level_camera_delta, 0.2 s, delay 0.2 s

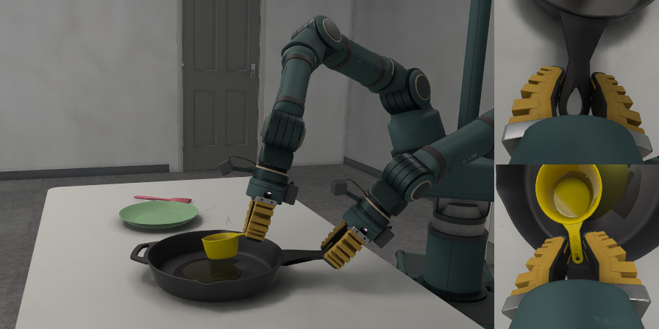R 19 324 914, -26 95 -19, -11 17 98, 15. L 166 360 906, -64 76 3, 5 0 100, 31. Camera 413, 0 21 98, 100 -2 0

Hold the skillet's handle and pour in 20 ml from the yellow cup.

R501505498517500513496 L500501500500500500490
